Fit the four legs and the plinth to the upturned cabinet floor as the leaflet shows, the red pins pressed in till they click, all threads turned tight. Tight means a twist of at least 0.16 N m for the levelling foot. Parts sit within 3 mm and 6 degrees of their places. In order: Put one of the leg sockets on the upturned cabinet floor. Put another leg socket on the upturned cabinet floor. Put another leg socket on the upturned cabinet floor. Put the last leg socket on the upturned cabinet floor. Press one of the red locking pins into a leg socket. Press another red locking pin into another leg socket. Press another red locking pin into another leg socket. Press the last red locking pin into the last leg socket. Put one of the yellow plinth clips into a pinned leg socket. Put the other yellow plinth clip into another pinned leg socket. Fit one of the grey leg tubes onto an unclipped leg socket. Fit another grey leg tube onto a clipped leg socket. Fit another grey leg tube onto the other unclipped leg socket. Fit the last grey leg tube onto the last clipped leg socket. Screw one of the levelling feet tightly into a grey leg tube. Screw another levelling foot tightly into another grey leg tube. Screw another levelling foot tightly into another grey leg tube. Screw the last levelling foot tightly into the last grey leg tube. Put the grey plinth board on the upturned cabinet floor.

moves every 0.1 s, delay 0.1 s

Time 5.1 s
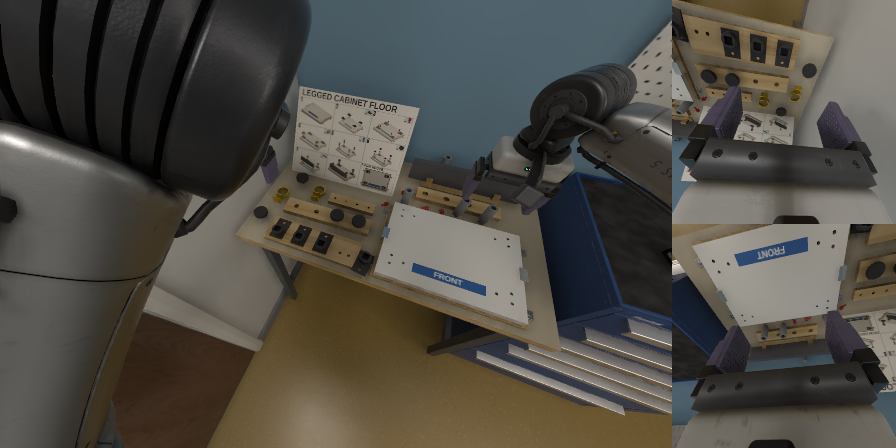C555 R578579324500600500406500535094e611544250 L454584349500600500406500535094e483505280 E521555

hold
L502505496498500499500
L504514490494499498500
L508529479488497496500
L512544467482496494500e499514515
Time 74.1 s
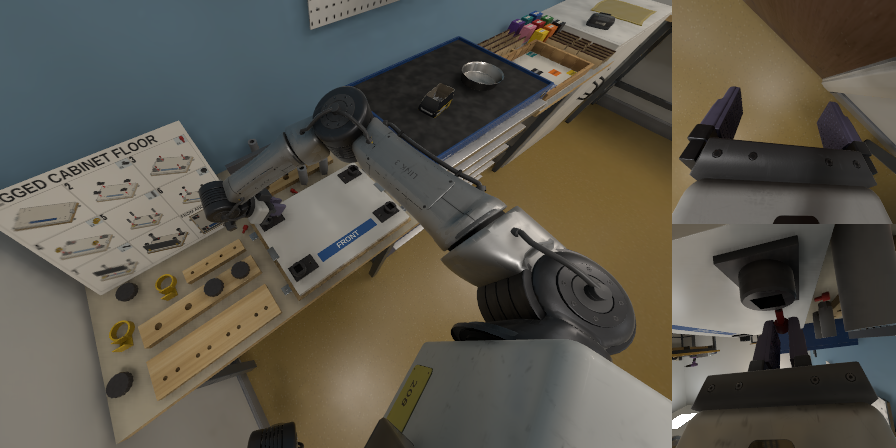C562 R460642339554574540441500580015e506571337 L460773149497584446408518534094e470656199 E449562

R494501496
R493499496
R495499496499500500500
R496499496497500503500
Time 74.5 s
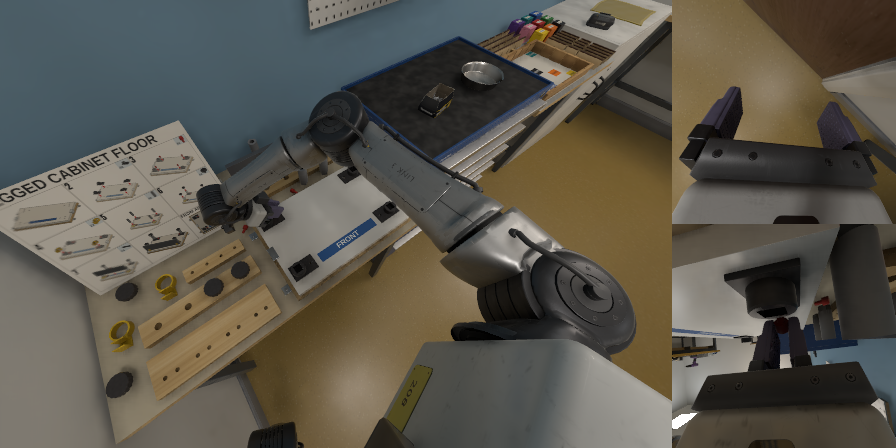C562 R458643338554574540441499581015e504572336 L461773149497584446408518534094e470656199 E449562

R495499496494500507500
R496499497491500513500
R497500498487500518500
R498501499484500522500
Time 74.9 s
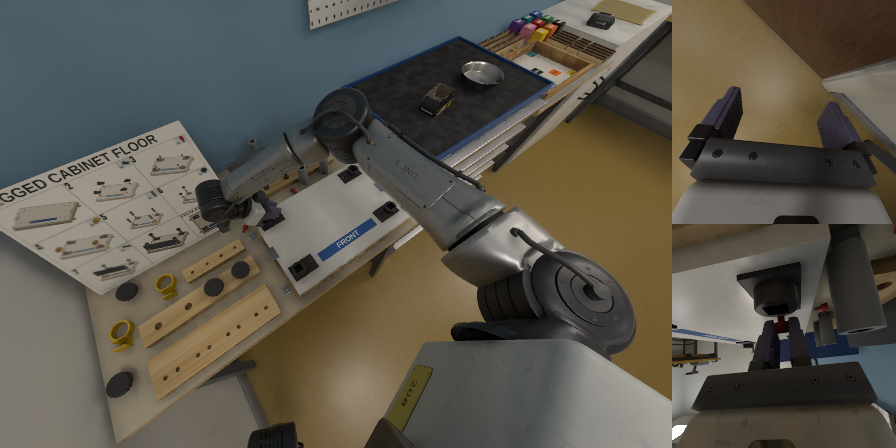C562 R456643337543584532441500581015e511571340 L460773149497584446408518534094e470656199 E449562

R498502499482500525500e545508524
R498502498481500526500
R499503498481500525500
R500502500488500516500
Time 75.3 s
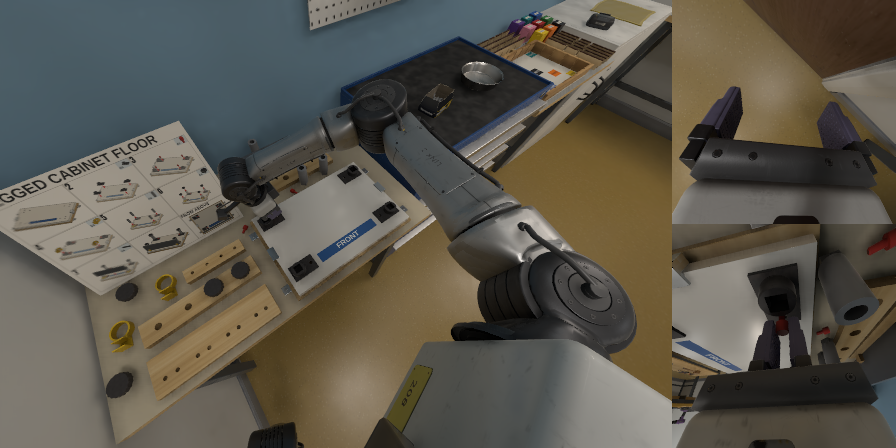C562 R456643336509599507441500581015e530575349 L461773149497584446408518534094e470657199 E449562

R503501503
R505500504501500498500
R508500507503500496500
R507499506503500496500
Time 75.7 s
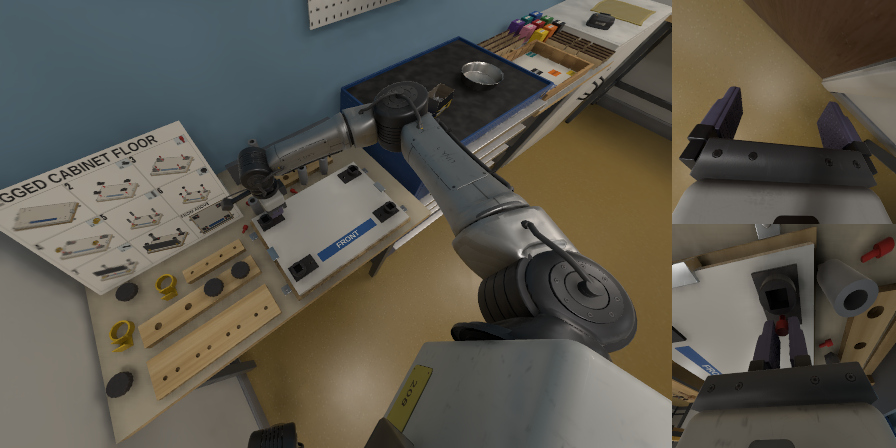C562 R457644337501600501441500581015e534576350 L460773149497584446408518534094e470657199 E449562

R503500503501501498500
R500500500
R500500499500500500500
hold
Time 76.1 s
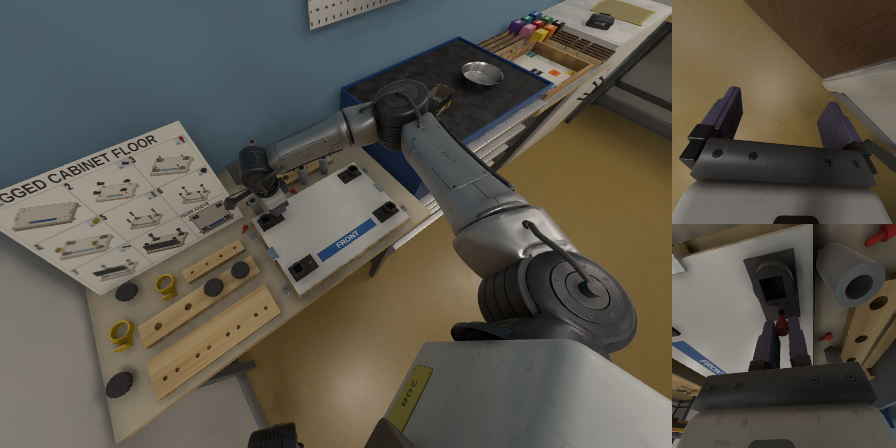C562 R458644339504600503441500581015e534575350 L461773149497584446408518534094e470657199 E449562

R500500501500500500493
R499501500499500501493
R499502499499500501493
R500503499499500502500
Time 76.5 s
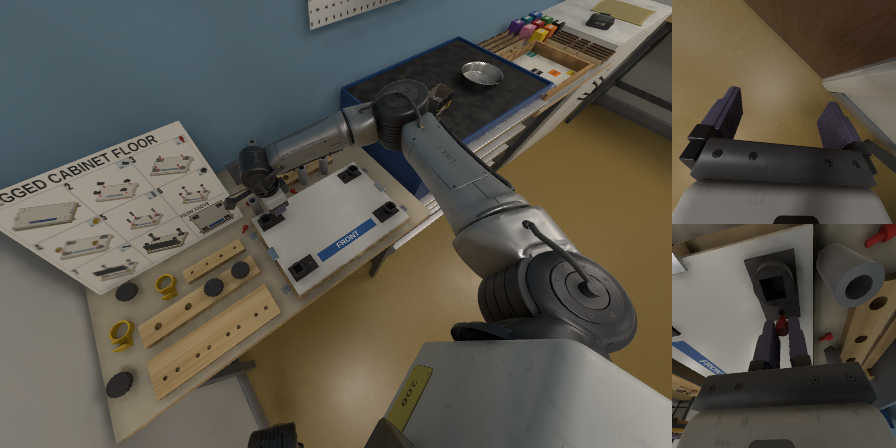C562 R458644338503600502441500581014e534575351 L460773149497584446408518534094e470657199 E449562

R500504499499500502500
hold
R499502500
R499503500
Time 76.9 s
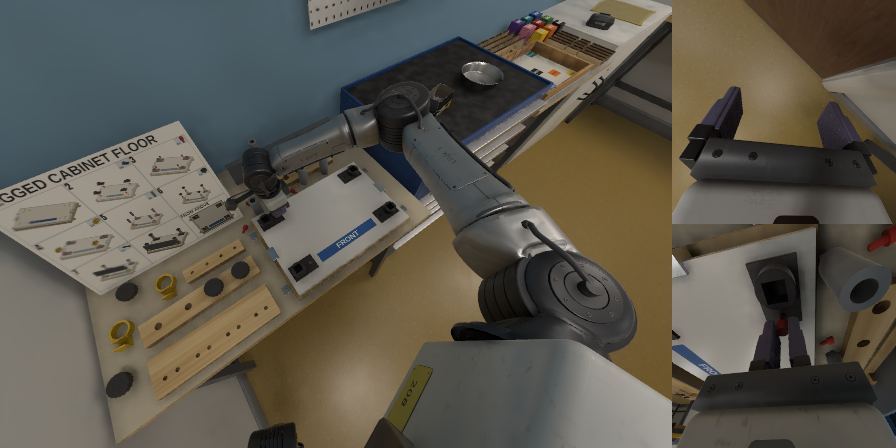C562 R458645338502600501441500581014e535576351 L461773149497584446408519534094e470657199 E449562

R500504500
R500503500
R500503500
hold
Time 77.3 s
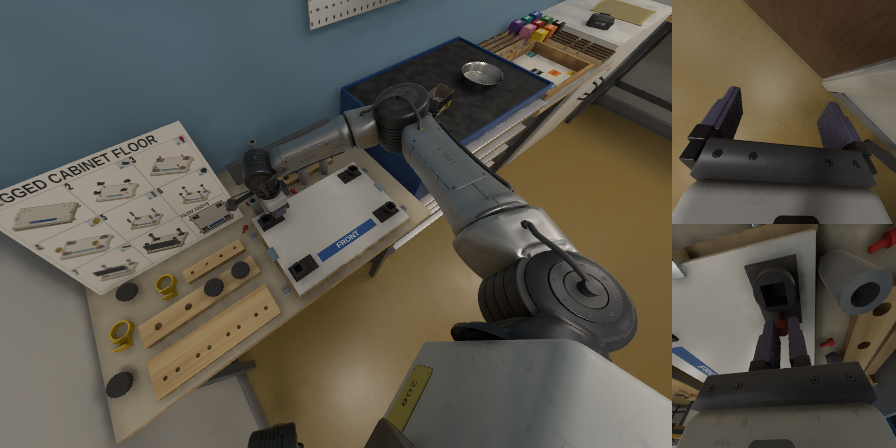C562 R458646338502600501441500581014e535577351 L461773149497584446408518534094e470657199 E449562

R500503500500500500500
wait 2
R500504500
R500505500
R500506500
R501507499
R501508499
R501509499500501500500
hold
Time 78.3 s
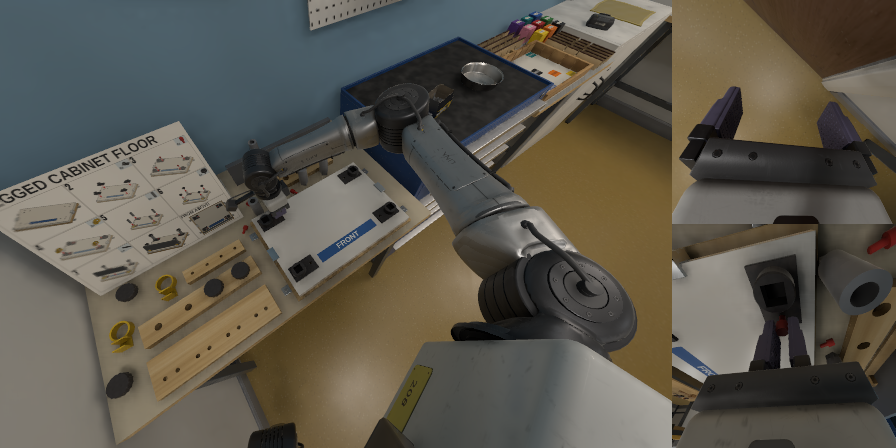C562 R458646338501600501441500581014e535577351 L461773149497584447408518534094e470657198 E449562

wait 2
R501507499
R502506499
R502505499
R502504499
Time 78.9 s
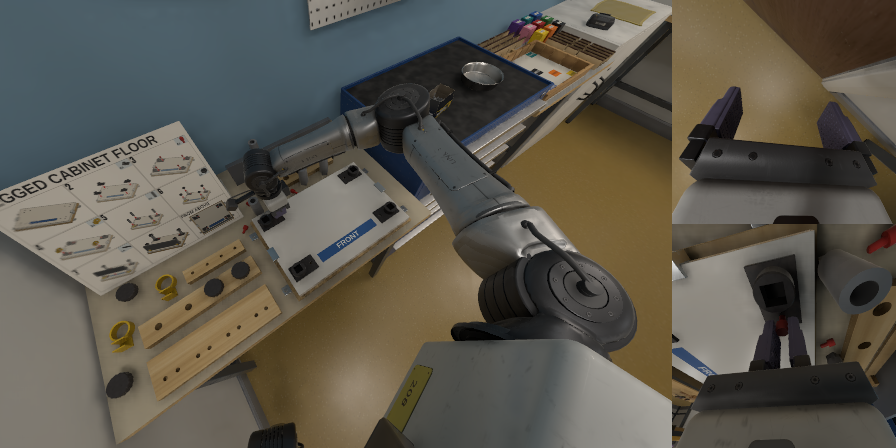C562 R458646338500600501442500581014e535577351 L460773149497584446408518534094e470657198 E449562

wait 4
R501504498
R501504499
R501504500
hold
R502505500
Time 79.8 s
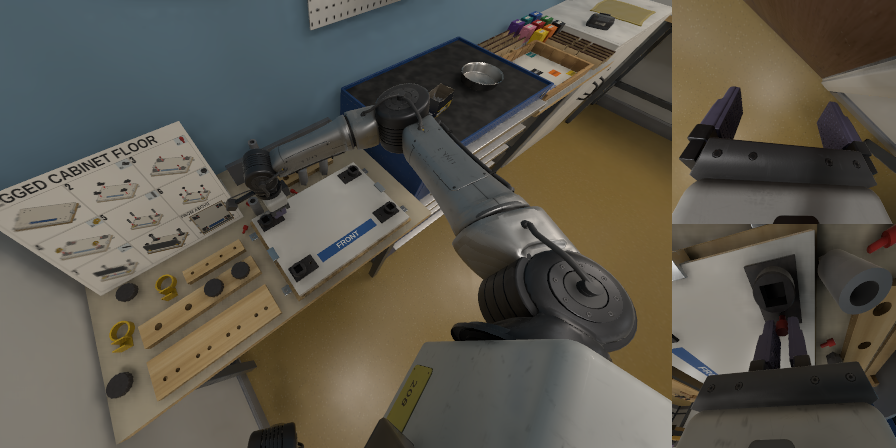C562 R458646338501600501442500581014e535577351 L461773149497584446408518534094e470657199 E449562

R503504501
R503504500
R502504499
R502504498
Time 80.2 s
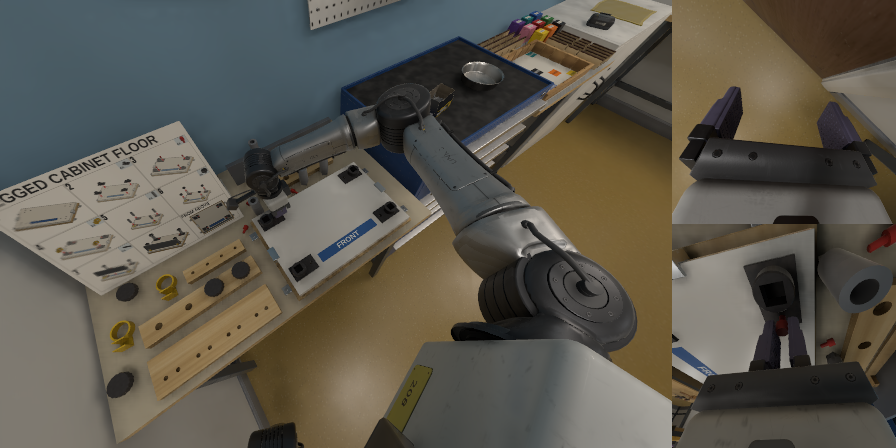C562 R458646338500600501442500581014e536577351 L460773149497584446408518534094e470657199 E449562

hold
R502504497
R501505496
R500505497
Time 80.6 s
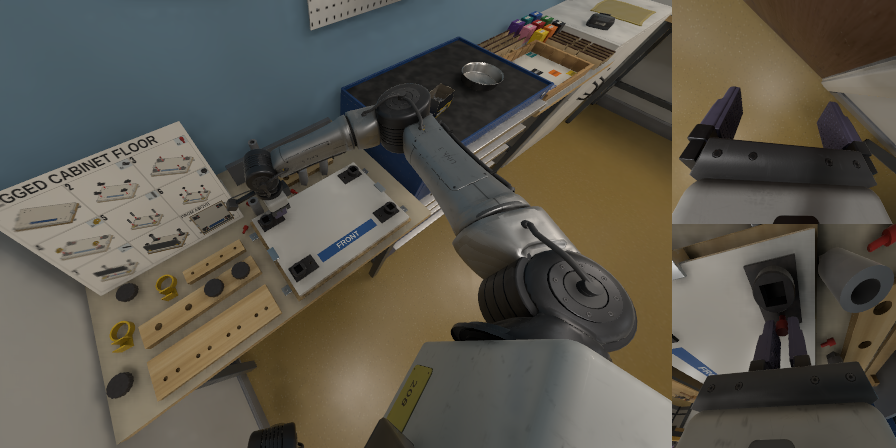C562 R458646338501600501442499581014e536577351 L460773149497584446408518534094e470657198 E449562

R499504497
R498504497
R498504498
R498504500
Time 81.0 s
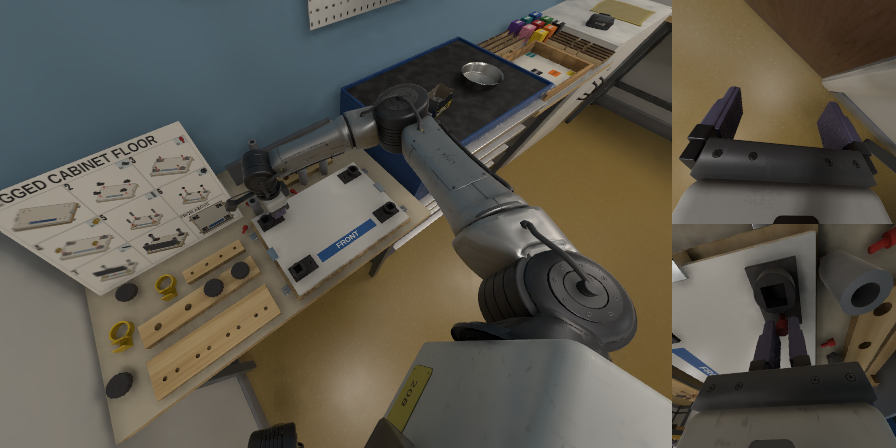C562 R458646338501600501442500581014e535577350 L461773149497584446408518534094e470657198 E449562

hold
R500504501
R501504502
R502504503
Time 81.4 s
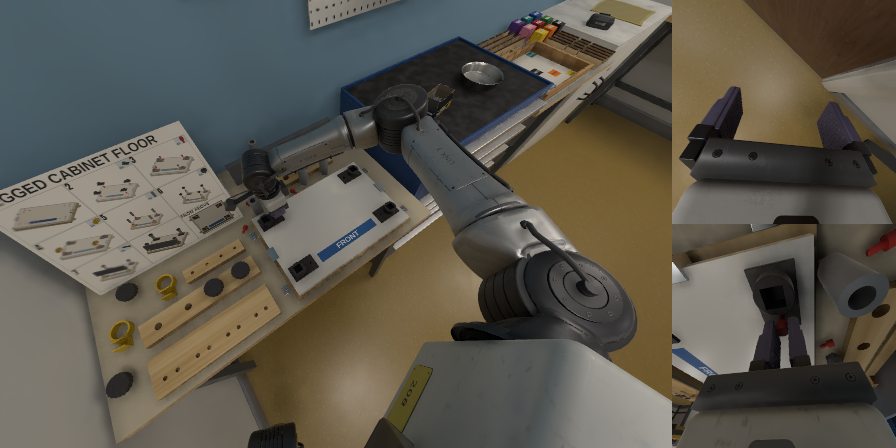C562 R457646338501600501442500581014e534577351 L460773149497584446408518534094e470657199 E449562

R503504503
R504504503
R505504502
R505504500
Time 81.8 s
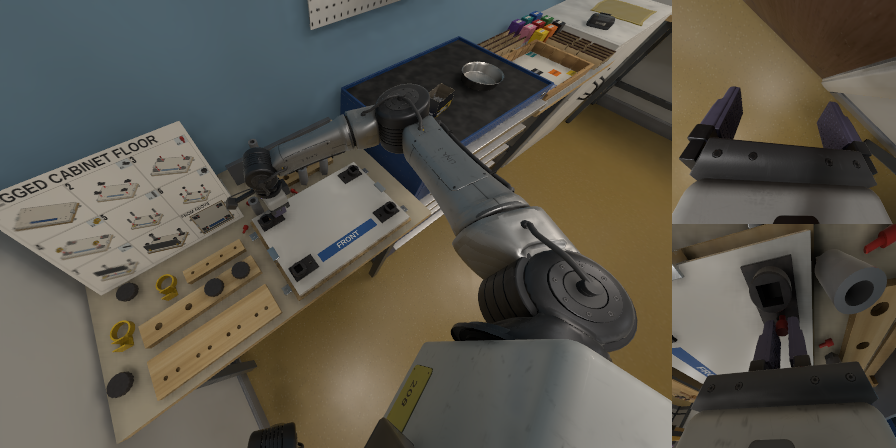C562 R458646339500600501442500581014e535577351 L460773149497584446408518534094e470657199 E449562

R504504498
R503504497
R503504497
R503505496
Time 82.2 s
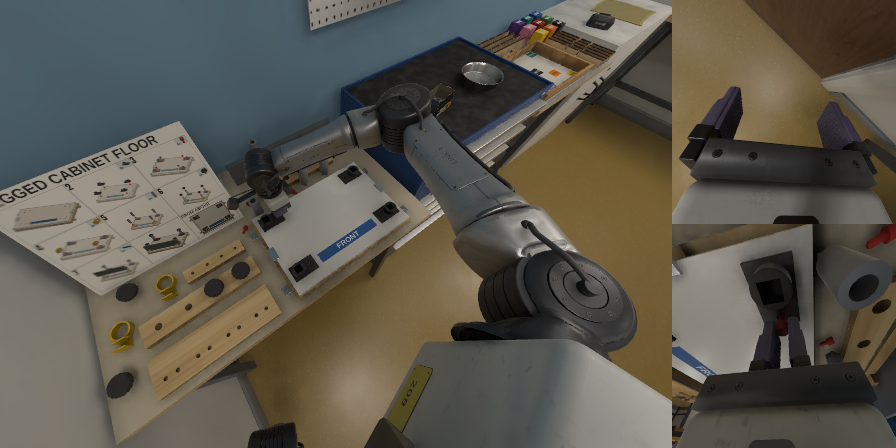C562 R459646339500600501442499581014e536577351 L460773149497584446408518534094e470657198 E449562

R502505495
R501502499
R501502500
R501503501501500500500
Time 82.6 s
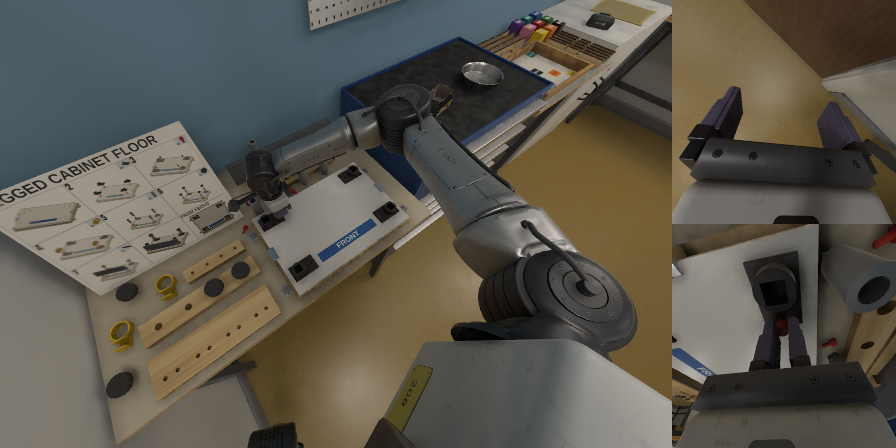C562 R459647338501600501442500581014e536577351 L460773149497584446408518534094e470657199 E449562

R500504501
R501504500501501500500
R501504500501501500500
R501504500
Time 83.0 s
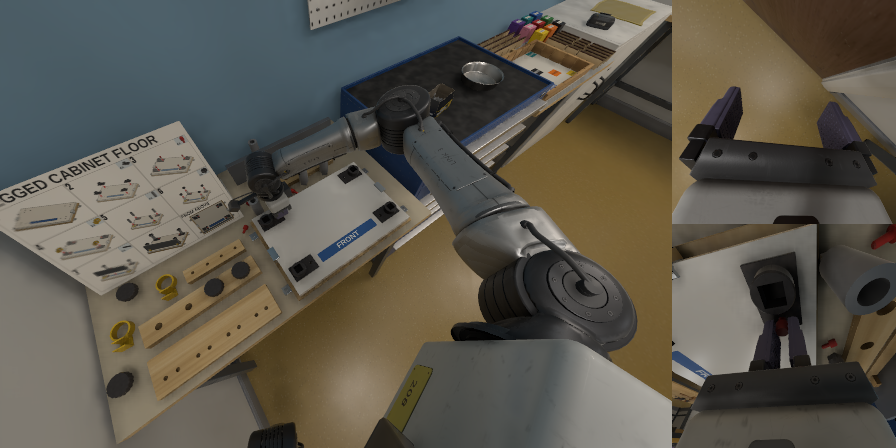C562 R459648338500600502442498582014e536578351 L460773149497584446408518534094e470657199 E449562

R501504500501500500500
R501503500502500500500
R501504501
hold
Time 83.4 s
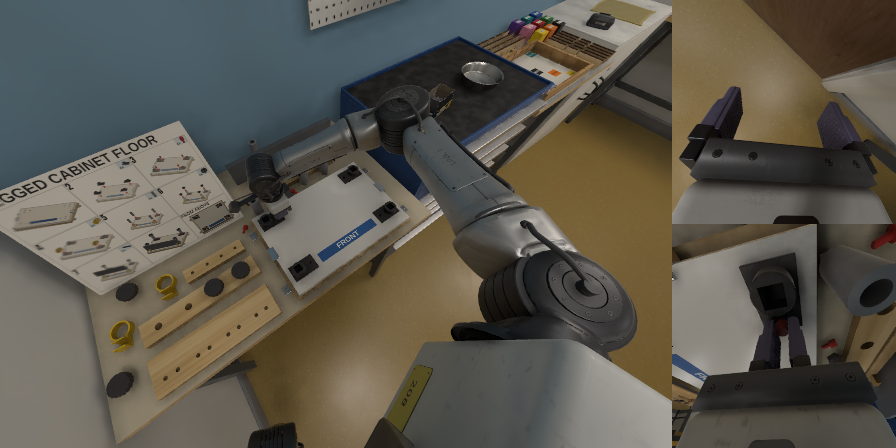C562 R459648338500600504443496582014e536578351 L461773149497584446408518534094e470657199 E449562

R501504501501501500500
R501504501
R501505501
R501505500501500499500
hold
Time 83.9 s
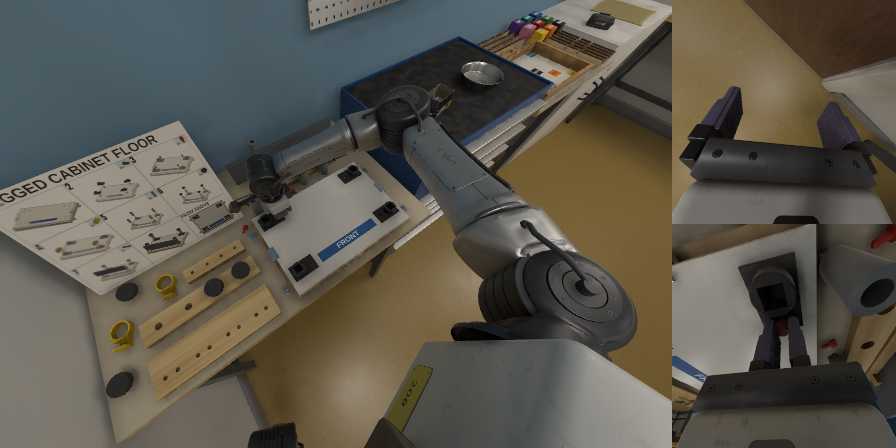C562 R459649338499600505443496582014e536578351 L460773149497584446408518534094e470657199 E449562

R501504500502500500500
R500500500500500500500
hold
hold
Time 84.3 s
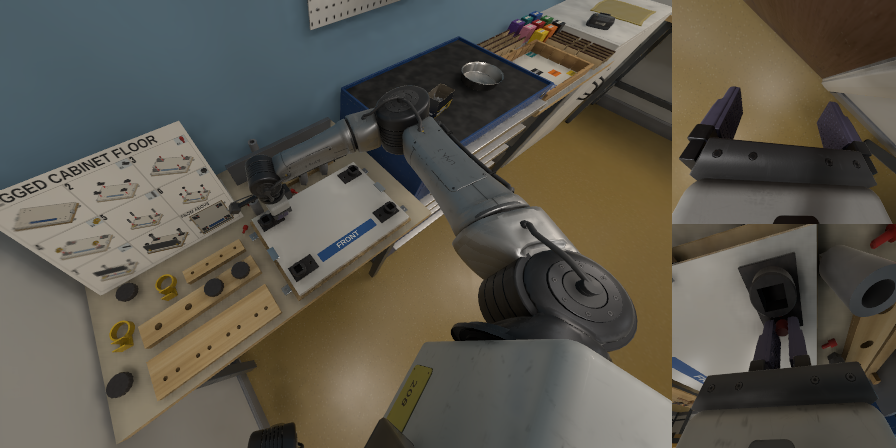C562 R459649338499600506443495582014e536578351 L461773149497584446408518534094e470657199 E449562

hold
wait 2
R500500500499500500500
R500500500498500499500
R500500500497500499500
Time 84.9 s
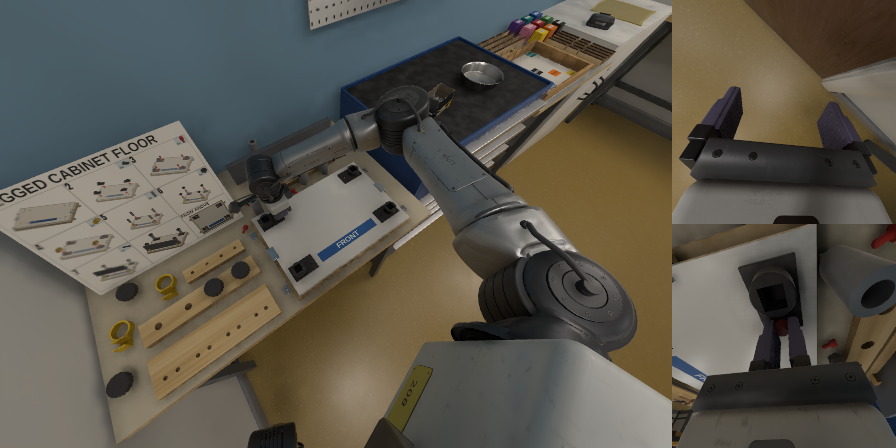C562 R459649338500600505443496582014e536578351 L461773149497584446408518534094e470656199 E449562

R500500500497500499500
hold
hold
hold
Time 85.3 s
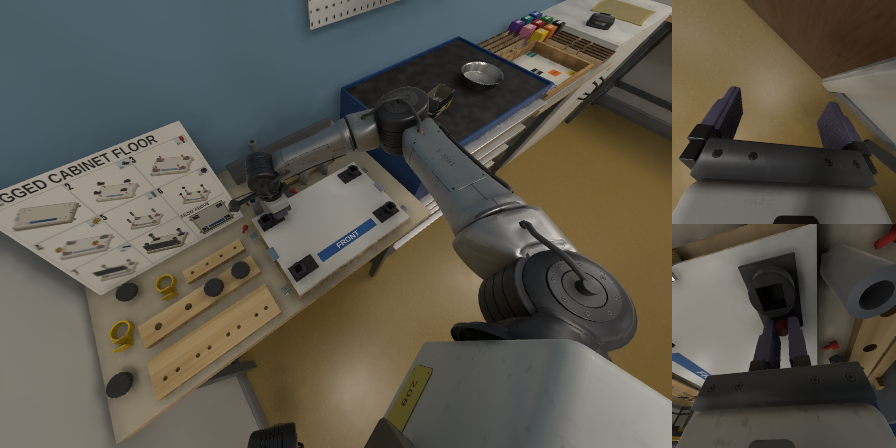C562 R459649338501600501443500582014e535578351 L461773149497584446408518534094e470657199 E449562

R500502500
R500505500
R500507500
R500510500
R500511500
R500511500
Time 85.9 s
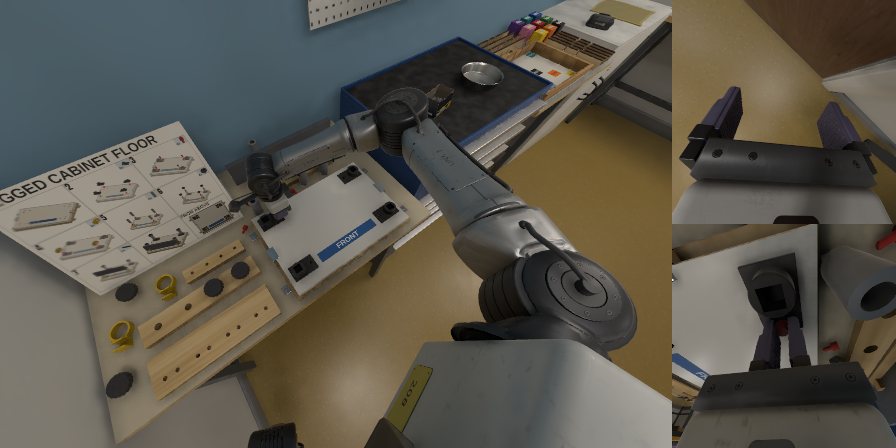C562 R459650338501600501443500582014e535579351 L461773149497584446408518534094e470657198 E449562

hold
hold
R501510500
hold
R500500499500500500500
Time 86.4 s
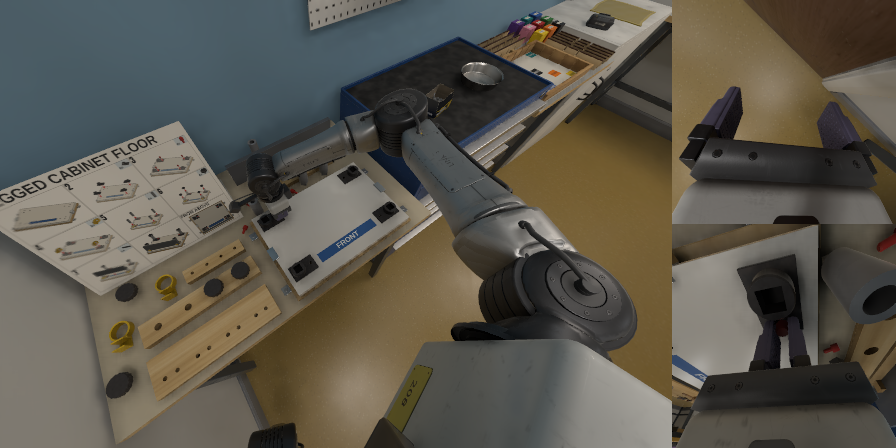C562 R459650338501600501443500582014e535579350 L461773149497584446408518534094e470657198 E449562

hold
hold
hold
R499500499500500500510
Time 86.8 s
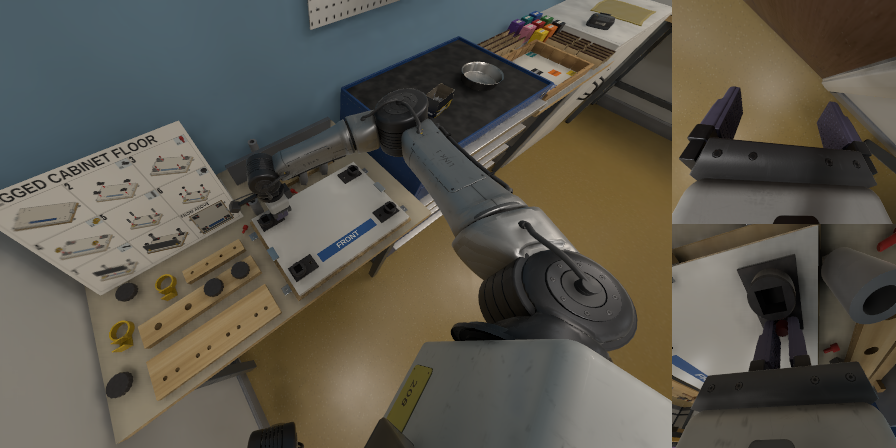C562 R459650338501600501443500582014e535579351 L461773149497584446408518534094e470656199 E449562

R499500499500500500507
hold
hold
hold
hold
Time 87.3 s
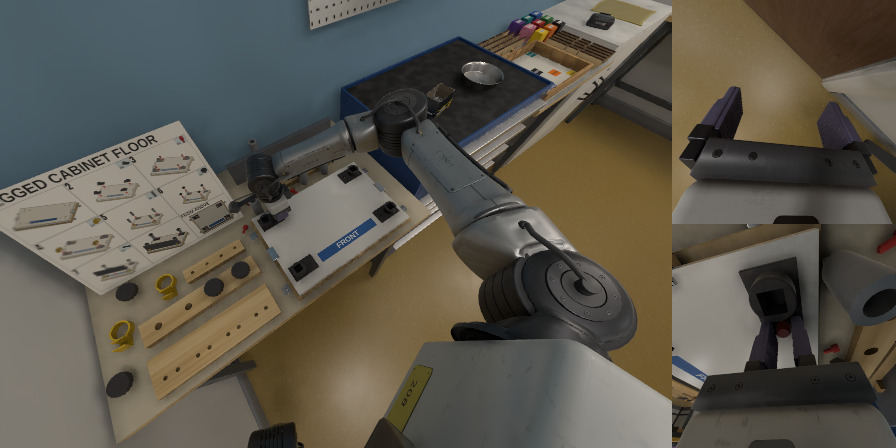C562 R458650338501600501443500582021e535579351 L460773149497584446408518534094e470656199 E449562

R501500501
R501499501
R501497501
R498485499500499500500
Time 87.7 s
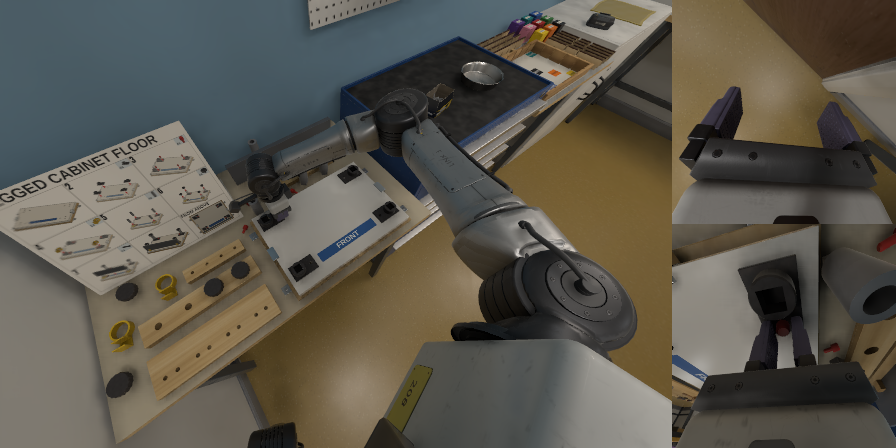C562 R459650338501600501443500582021e535579351 L461773149497584446408518534094e470656199 E449562

R494471498500497500500
R481467494500492500500
R467473489500487500500
R455487483500481500500
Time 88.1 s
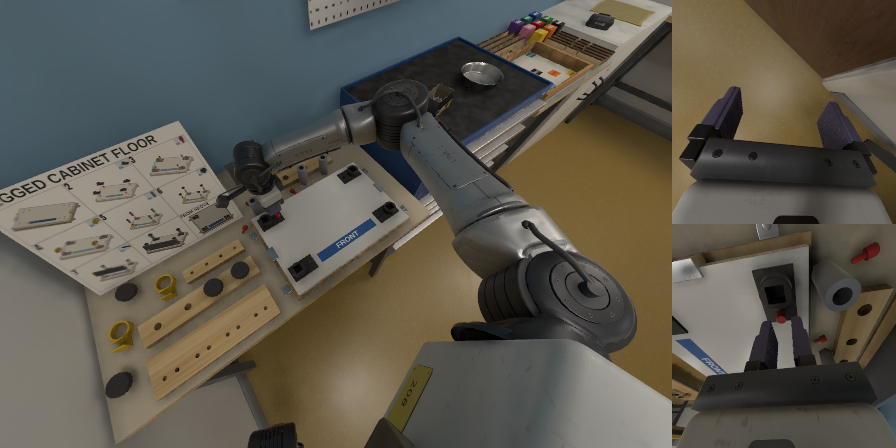C562 R451637336501600501434500575021e529574349 L461773149497584446408519534094e470657199 E449562

R448502481500478500500
R452517483499480500500
R463527487500484500500
R478528492500490500500
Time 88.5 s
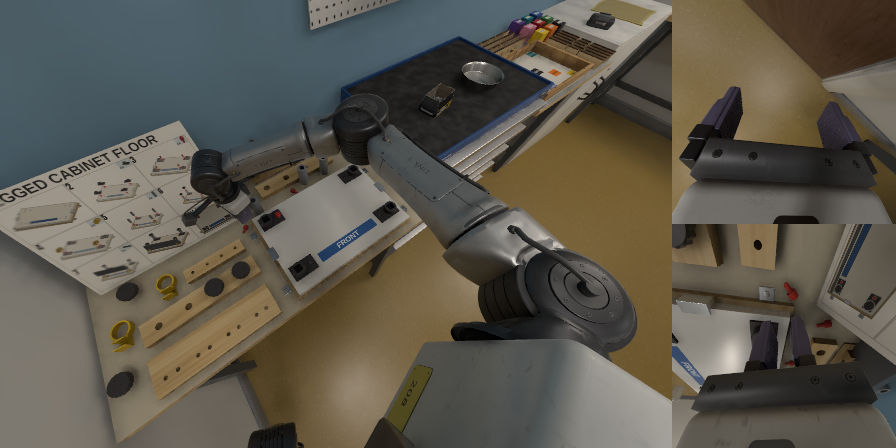C562 R433641329501600500417501556021e514576342 L460773149497584446408518534094e470657199 E449562

R490521497500495501500
R498511500
hold
hold
